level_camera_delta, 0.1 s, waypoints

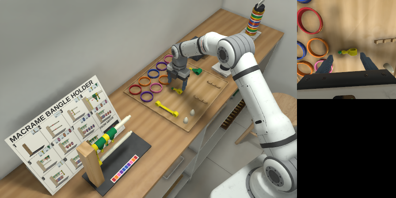R 147 957 922, 0 100 0, 77 0 -64, 79. Base. Camera 1015, 0 76 65, 100 0 0

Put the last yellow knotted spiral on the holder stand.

R500536496500500500500 B500500500
